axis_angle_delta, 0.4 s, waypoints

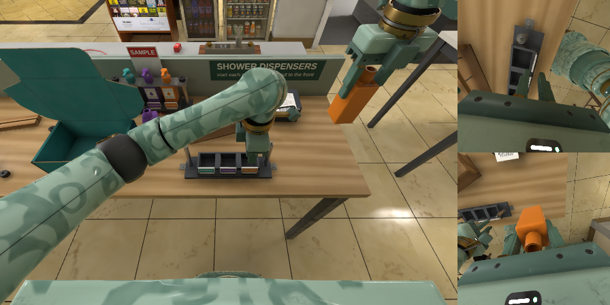R 483 -273 1093, 1 0 -100, 8 -100 0, 47. L 434 -62 921, 0 0 -100, -100 -2 0, 18. Base. Head 0 55. Camera 143 0 1351, 57 0 -82, 0 -100 0

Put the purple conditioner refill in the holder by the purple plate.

right position: 0.0 0.0 0.1; gripper: 3.7
left position: 1.1 3.7 3.8; rotation: 0.13 0.06 0.99 33.8; gripper: 6.6
